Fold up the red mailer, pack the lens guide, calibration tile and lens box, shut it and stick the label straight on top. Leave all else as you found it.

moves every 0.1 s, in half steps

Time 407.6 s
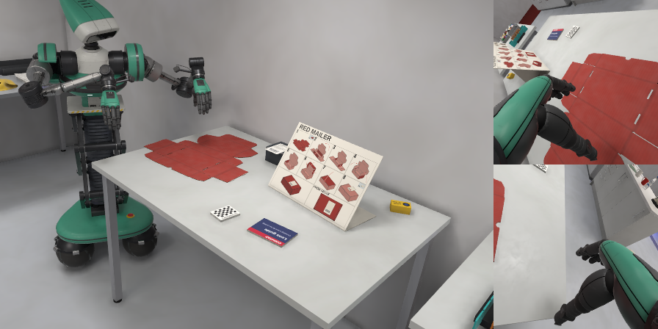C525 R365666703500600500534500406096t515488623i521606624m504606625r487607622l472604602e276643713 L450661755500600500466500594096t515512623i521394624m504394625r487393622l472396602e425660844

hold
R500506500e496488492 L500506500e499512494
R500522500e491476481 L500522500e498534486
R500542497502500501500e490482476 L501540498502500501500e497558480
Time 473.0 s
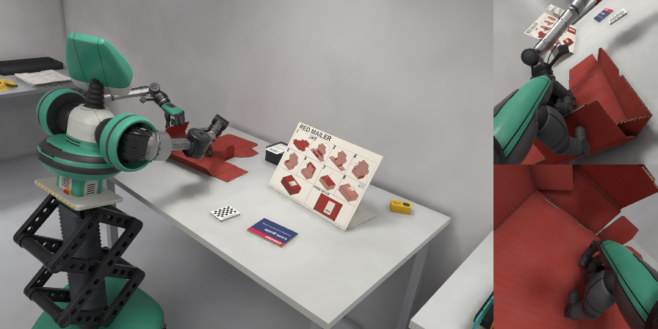C525 R460715735503600498429504570025t513519606i517574605m506544573r490541565l479539559e459660642 L428684735520597487421524556012t516484607i521458564m506456574r490460566l479461560e324653730

L510500500
L472496532
L443494555
L432492564
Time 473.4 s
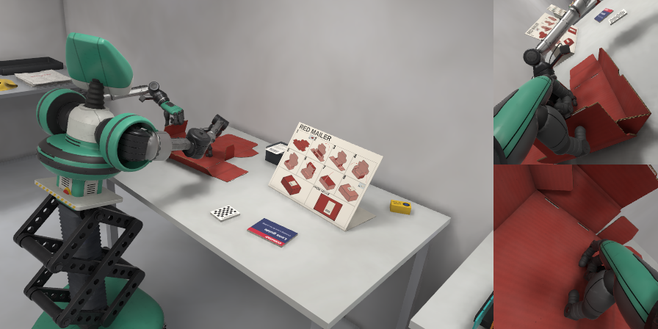C525 R460715735503600498429504570025t513519606i517574605m506544573r490541565l479539559e459660642 L424683738520597487421524556012t516484607i521458564m506456574r490460566l479461560e321653730

L433476565e464484499
L442466560e476478500
L468474538
L490492517
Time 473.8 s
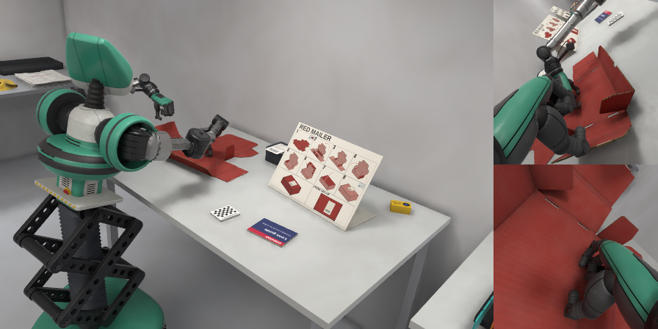C525 R460715735503600498429504570025t513519606i517574605m506544573r490541565l479539559e459660642 L412677749520597486421525556012t516484607i521458564m506456574r490460566l479461560e315650730

L503504507
hold
R501532498 Lt501493500i501500514
R502516497498502503500 Lt500498500i499480539
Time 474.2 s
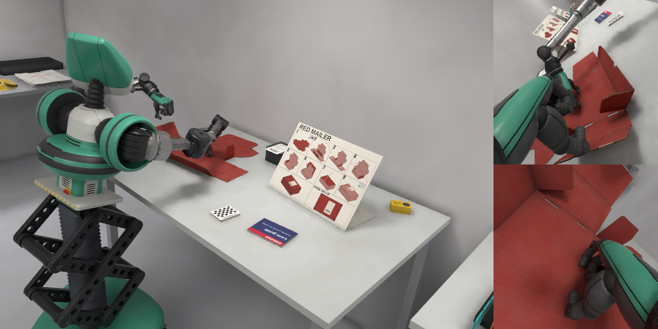C525 R460715735503600498429504570025t513519606i517574605m506544573r490541565l479539559e459660642 L412677749520597486421524556010t516482607i521459567m506456574r490460566l479461560e315650730

R502490497498506503500 L506504502t500501500i497468540
R504450495500510503500 L523500492503500507500t499504500i496471524
R505410494503512502500 L546496477509500514500i496480508
R507400483505514504500t500499500m500500501r500500501l500500501 L575494458515500521500i497491502
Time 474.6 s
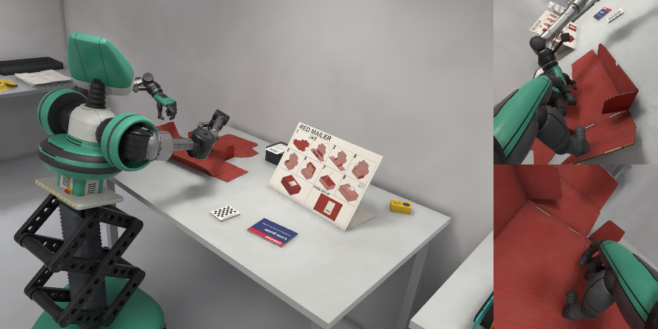C525 R460705735501600498433502574028t516517607i516577607m506544573r490541565l479539559e464658638 L416677748515598489420519557027t516483607i518427607m506456574r490460566l479461560e320649731

R510416475507518507500 L592500448517498524500e587468506
R518440461511526508500e558496426 L593522449515498521500i499499500
R523460448513530509500e562504404 L585546457511498515500
R523470438516532509500 L574570462
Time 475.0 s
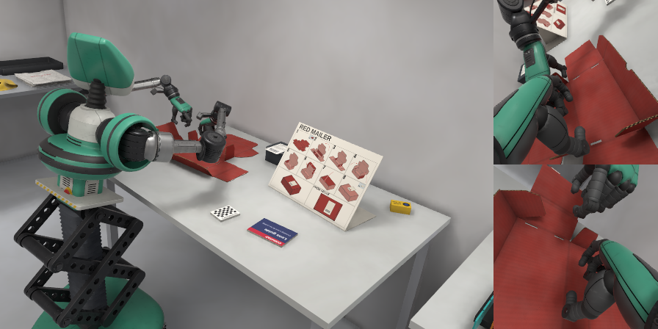C525 R463691727497600506447494585029t516516607i516577607m506544574r490541566l479539560e475656623 L434681738500600499418501557029t516484607i516423608m506456574r490460566l479461560e337645730

R521470436516532509500 L563584467
R520470438516532509500 L546590474
R520472438515534511500 L530588482502500501500
R521486434513534507500 L517588490503500502500
